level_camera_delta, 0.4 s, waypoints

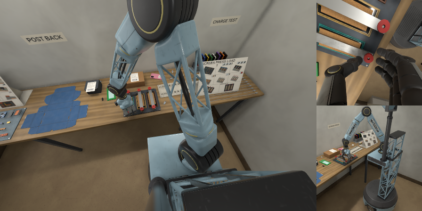R -232 732 414, 1 100 0, 53 0 -85, 38, tips 0 -32 176, 30 29 178, 0 30 178, -30 29 178. Base. Camera 805, 0 85 53, 100 0 0

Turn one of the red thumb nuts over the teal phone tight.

R498515501500500500494t500504499i500497500m500497500r500497500 B500500500
